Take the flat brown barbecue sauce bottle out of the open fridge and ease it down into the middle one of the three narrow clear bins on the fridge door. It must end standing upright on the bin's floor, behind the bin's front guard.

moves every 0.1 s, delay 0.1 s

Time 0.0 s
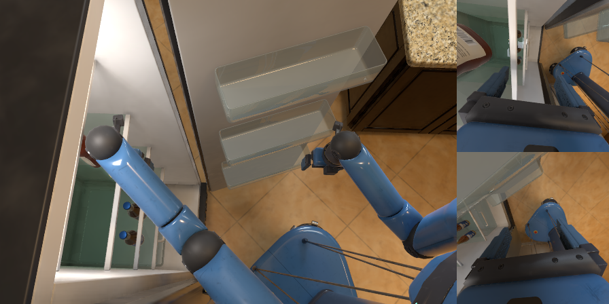C572 R568773323496600504600504496094e622738265 L431738313500600503599500486094e483704256

hold
L500500500499501501500
L500499500498502502500
L500499501497505504500
L500498502495507506500
L500498502493509508500
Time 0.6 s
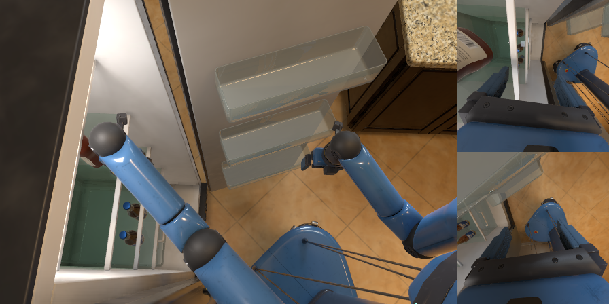C572 R568773323496600504600504496094e622738265 L431737313494600498598505479094e484703257

L499497503492511509500
L499496503491512510500
L499495503491513511500
L498495503491513511500
L498495503491512510500
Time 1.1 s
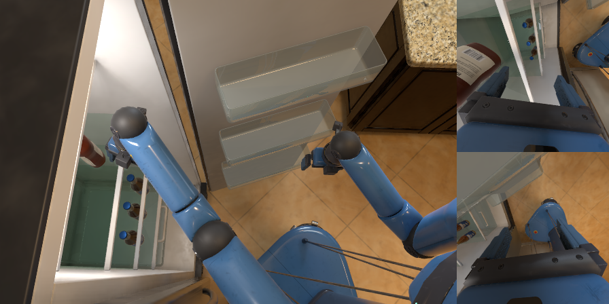C572 R568773324496600504600504496094e622738265 L430735315471595485586518453094e490703262

L498495503491512510500
L497494504491513510500
L497493505491513510500
L497493505490512510500
L497493505490512511500
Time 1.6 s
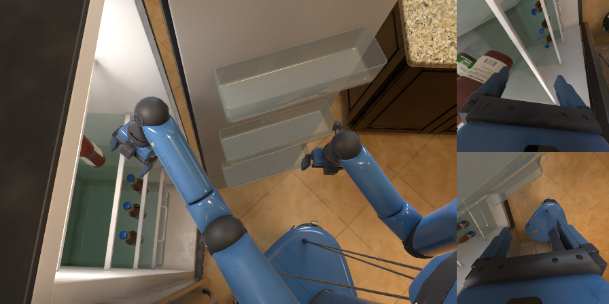C572 R568773323496600504600504496094e622738265 L428732317452585478570522432094e496705264

L497492505491512510500
L497491505491512510500
L496491505490513510500
L497491506490513510500
L496490507490512510500
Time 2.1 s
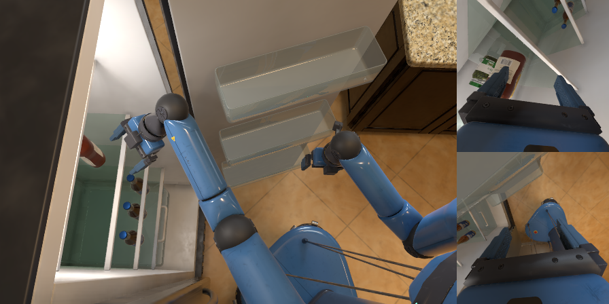C572 R568773323496600504600504496094e622738265 L426727320432570478547519414094e501708265

L496490507490512510500
L496490507490513509500
L496490507490512509500
L496489507491512509500
L496490506492511508500
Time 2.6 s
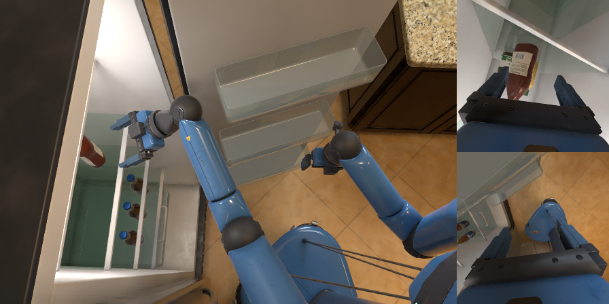C572 R568773324496600504600504496094e622738265 L424722325416552484523507403094e505711263

L497492505493508507500
L498494504495506505500
L499496502497504503500
L499498501
hold
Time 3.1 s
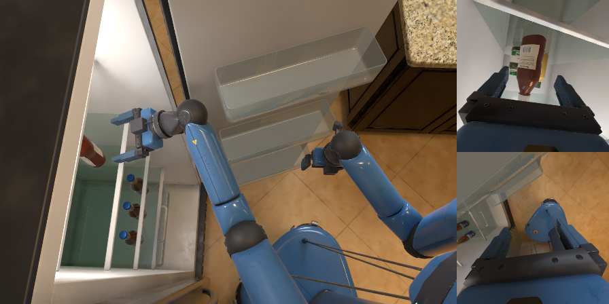C572 R568773324496600504600504496094e622738265 L423719327411544489512500401094e506713262

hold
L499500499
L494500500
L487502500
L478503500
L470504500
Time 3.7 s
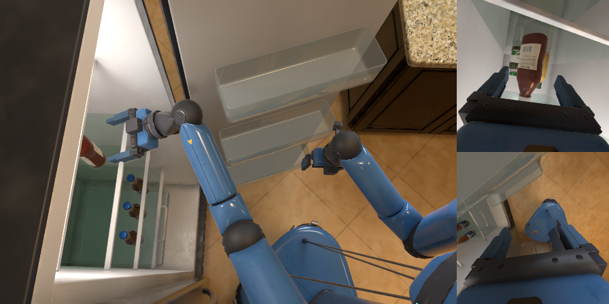C572 R568773323496600504600504496094e622738265 L417720326411544489512500401094e503711263

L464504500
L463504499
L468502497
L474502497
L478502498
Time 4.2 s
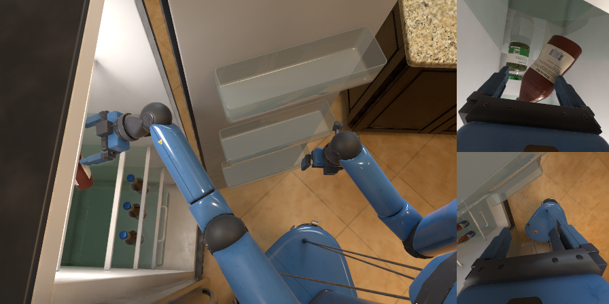C572 R568773323496600504600504496094e622738265 L398722325411544489513500401094e494703265

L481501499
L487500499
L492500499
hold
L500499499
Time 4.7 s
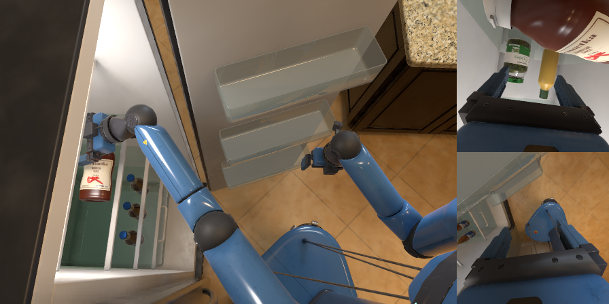C572 R568773324496600504600504496094e622738265 L392722325411544489512501401094e490699265

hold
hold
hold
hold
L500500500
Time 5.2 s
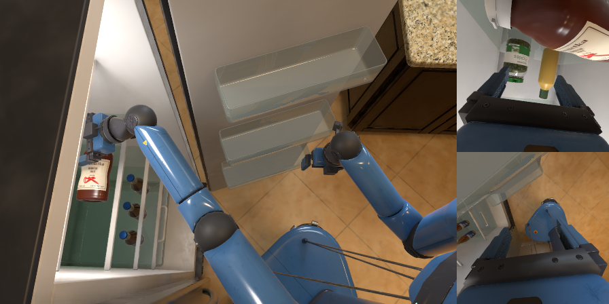C572 R568773324496600504600504496094e622738265 L392722325411544489512501401094e490699265

hold
L500499500499500500462
L501500501498502500500
L502500502497504499500
L504501503496507498500
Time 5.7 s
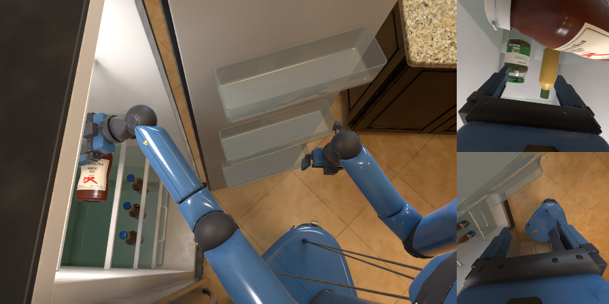C572 R568773324496600504600504496094e622738265 L393722326411545492508497400084e490700265

L504501504494509497500
L505502505492511496500
L506501506491513495500
L507502506490514495500
L506503506490515495500
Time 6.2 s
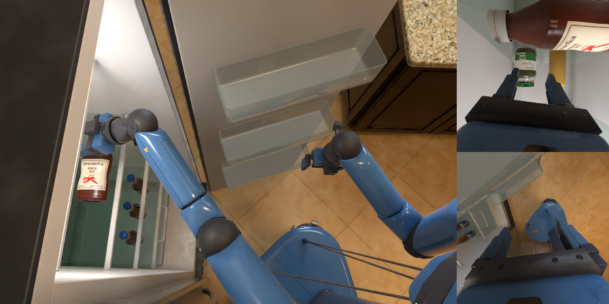C572 R568773323496600504600504496094e622738265 L396724328414551503486482403056e492705262

L506504506490515495500
L506503506490514496500
L506504506490514495500
L506504506491515495500
L506504506491515495500
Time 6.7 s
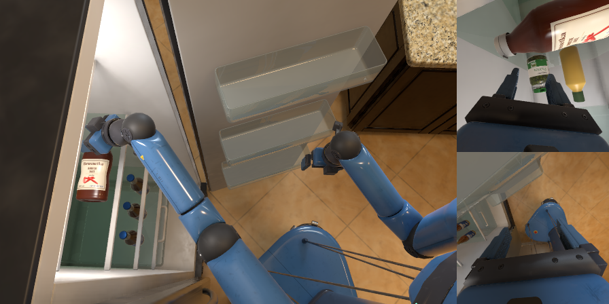C572 R568773324496600504600504496094e622738265 L399726332422561516457468415056e491706259

L506505505491514495500
L505505504491514495500
L505506504490515495500
L505506505491515495500
L505507504491515495500
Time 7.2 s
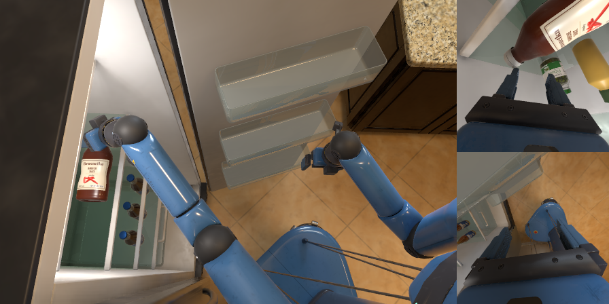C572 R568773323496600504600504496094e622738265 L402730335436572525431459441056e489705259

L504507503491515495500
L504507504491515495500
L504509503491515495500
L504509503492515495500
L503510502492515495500
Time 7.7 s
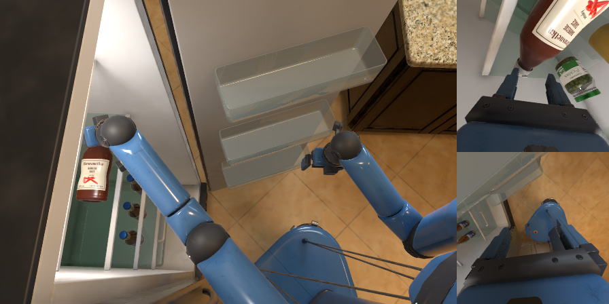C572 R568773324496600504600504496094e622738265 L404734337449581528415459468056e485701260

L502512501492515495500
L501512501493514495500
L500512501494513495500
L499510500495511495500
L499508500497508496500
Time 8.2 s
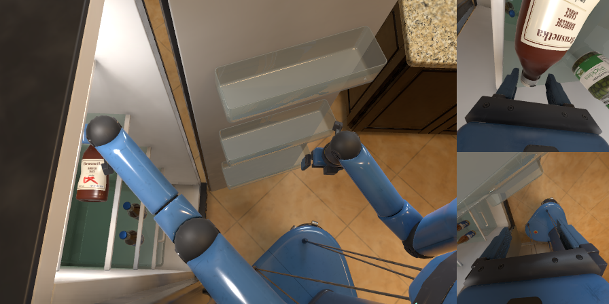C572 R568773324496600504600504496094e622738265 L405741337465589528406465496056e479693262

L499506500498506498500
L500504499498504499500
hold
hold
hold
hold
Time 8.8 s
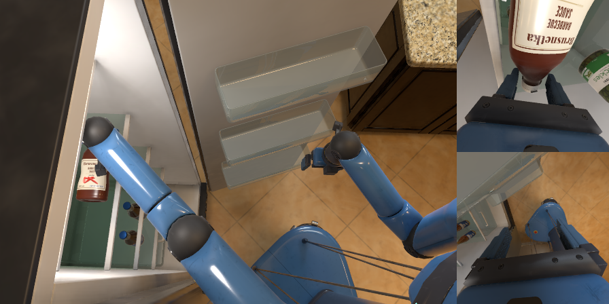C572 R568773323496600504600504496094e622738265 L404742337469591528406467503056e477690262

L501500495499501500500
L503501490497502500500
L505501486494502500500
L506501482492503500500
L509501478489506500500
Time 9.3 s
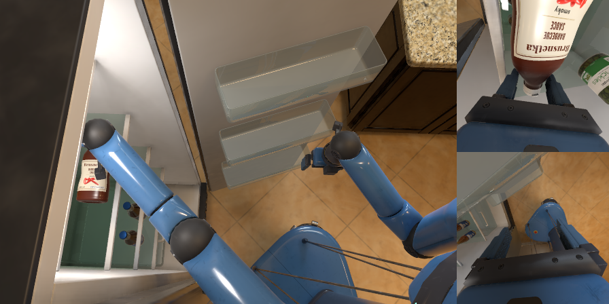C572 R568773324496600504600504496094e622738265 L406743331470593522406467509056e479694260

L511502475486508500500
L512502475485509500500
L512502476485510501500
L512501477486510501500
L511500478486510500500
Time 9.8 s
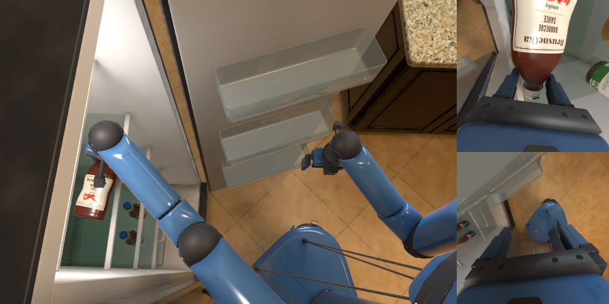C572 R568773324496600504600504496094e622738265 L413744318471596502410472534056e483700259

L509500482488510500500
L507500485490508500500
L505500489493506500500
L503500494496504500500
hold
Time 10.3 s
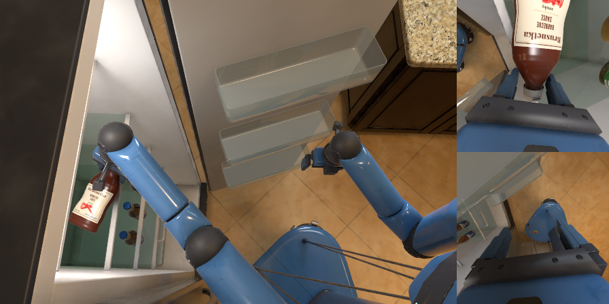C572 R568773324496600504600504496094e622738265 L416744311470595490416479550056e485704258

L501500499
hold
hold
hold
L500500499500500500538
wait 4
L500499500
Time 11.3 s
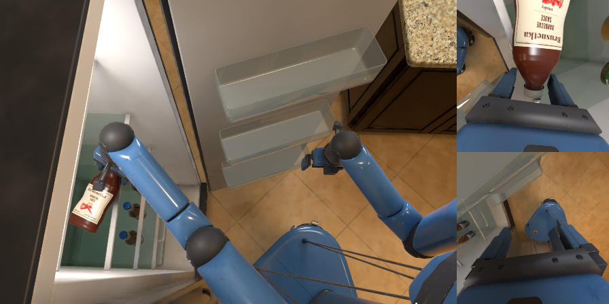C572 R568773323496600504600504496094e622738265 L416744311470595490416479550086e485704258

hold
hold
hold
hold
L500500499
L498500496498499499500
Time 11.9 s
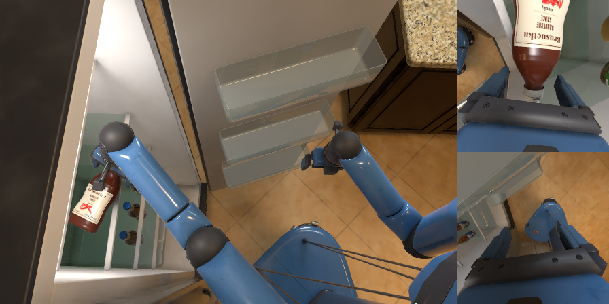C572 R568773324496600504600504496094e622738265 L416744311470595489416479550094e485704258

L496500491495497499500
L493499486492496498500
L490500481490495497500
L489502479489494496500
L488502479489494497500
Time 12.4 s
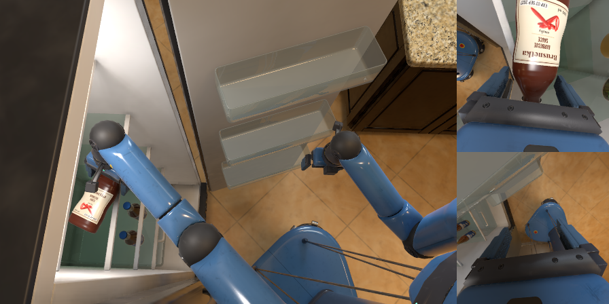C572 R568773324496600504600504496094e622738265 L412745302476593473412491546094e480696260

L491501484492496498500
L496500490495498499500
L499500496498499499500
L500500499
hold
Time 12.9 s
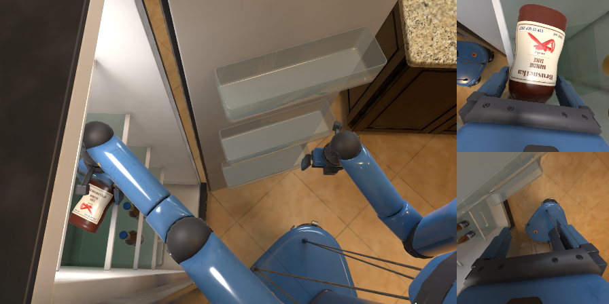C572 R568773323496600504600504496094e622738265 L410745298480591464409497542094e476690261

hold
L500500500500500500460
L500500500500500500460
L500499500500500500460
L500499500500500500460
L500499500500500500490
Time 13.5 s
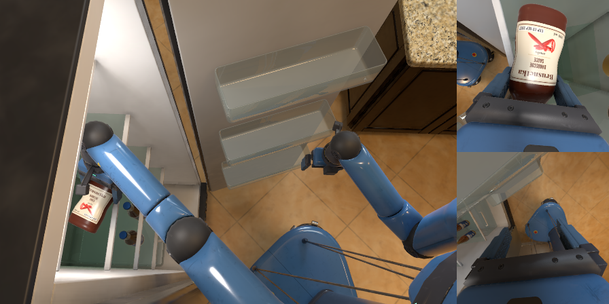C572 R568773324496600504600504496094e622738265 L409745298480591464409497542083e476690261

L500499500500500501490
L500499500500500500490
L500499500500500500500
hold
hold
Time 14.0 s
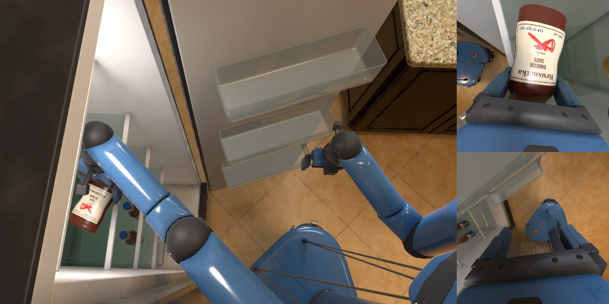C572 R568773324496600504600504496094e622738265 L409745298480591464409497542083e477690261

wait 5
L500498500
hold
hold
L501495500501500502500
L503491500501500504500
L504488500500500505500
L504487499500500505500
L504489500500500504500
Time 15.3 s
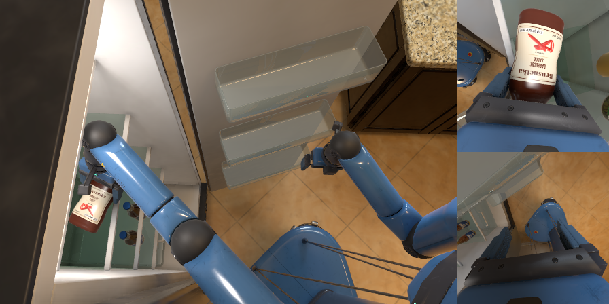C572 R568773324496600504600504496094e622738265 L410742298475590465410491542083e480696260

L503491500
hold
hold
hold
hold
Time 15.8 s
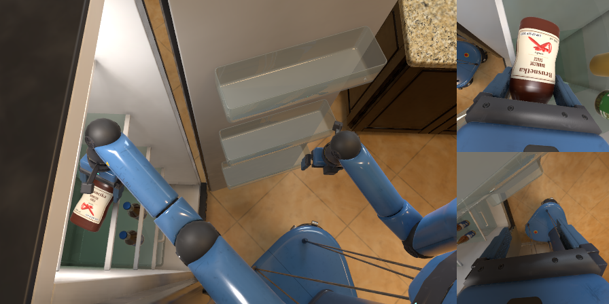C572 R568773324496600504600504496094e622738265 L411739298473589464410489542083e480697260

hold
L501499499
hold
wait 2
L502494500499500502500
L503488501499499504500
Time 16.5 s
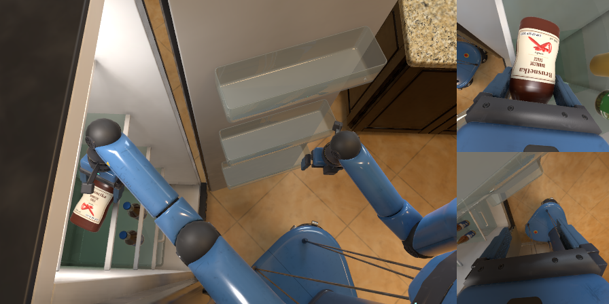C572 R568773324496600504600504497094e622738265 L411739297471589464410488542083e481697260

L507482505500499506500
L510479510500499507500
L514481517501498507500
L517483521502498507500
L523486527505499506500
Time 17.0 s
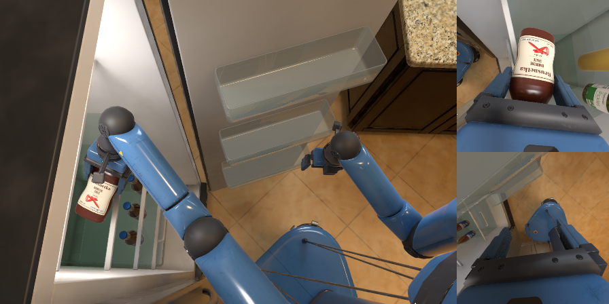C572 R568773324496600504600504496094e622738265 L417730304462585464411477539082e486698263

L528489530508499505500
L534492531510499505500
R501499499 L539495529513499505500
L541499524515499503500
L541502518516499502500
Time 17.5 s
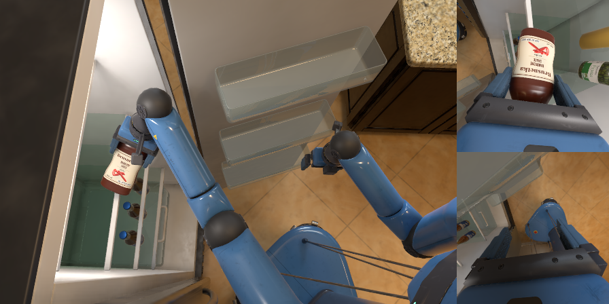C572 R568773324496600504600504496094e622738265 L435728321456588483413462530082e498705265

L542504512517498500500
L543505506517498498500
L542505502517498497500
L542505500517497495500
L542505500517497493500
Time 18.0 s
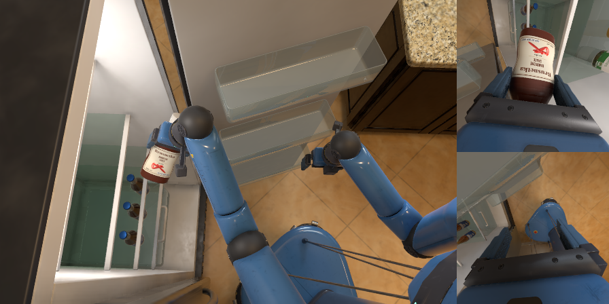C572 R568773324496600504600504496094e622738265 L459731325460591512410458512082e510719255

L543505500516497492500
L545505501516497491500
L546505502516498490500
L549505502515499490500
L552504502514499490500
